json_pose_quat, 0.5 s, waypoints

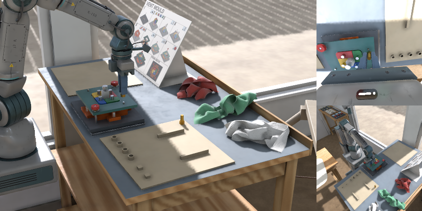R 444 -36 976, -1 0 -100, -3 -100 0, 13. Base. Camera -124 -1539 1674, 38 82 -43, 91 -42 0
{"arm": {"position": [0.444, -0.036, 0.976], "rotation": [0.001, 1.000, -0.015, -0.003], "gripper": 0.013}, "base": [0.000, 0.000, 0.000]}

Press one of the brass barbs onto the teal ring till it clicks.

{"arm": {"position": [0.447, -0.033, 0.950], "rotation": [-0.002, 1.000, -0.015, -0.001], "gripper": 0.000}}
